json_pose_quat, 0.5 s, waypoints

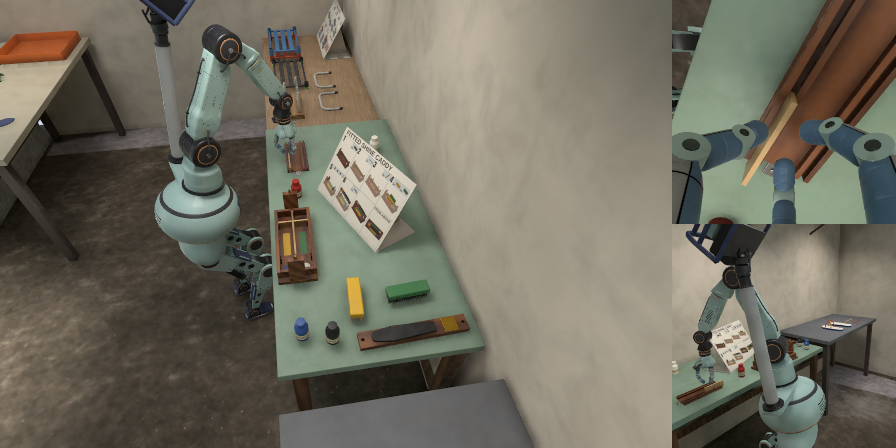R 341 79 74, 4 1 -100, 94 -35 3, 29, tips 0 -23 147, 20 11 147, -19 11 147. Base. Camera -166 -1317 1139, 32 61 -73, 88 -48 -1
{"arm": {"position": [0.341, 0.079, 0.074], "rotation": [0.009, 0.821, 0.570, 0.017], "gripper": 0.029, "thumb": [0.000, -0.023, 0.147], "index": [0.020, 0.011, 0.147], "middle": [-0.019, 0.011, 0.147]}, "base": [0.000, 0.000, 0.000]}

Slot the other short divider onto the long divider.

{"arm": {"position": [0.342, 0.079, 0.043], "rotation": [0.001, 0.821, 0.570, 0.003], "middle": [-0.020, 0.012, 0.147]}}
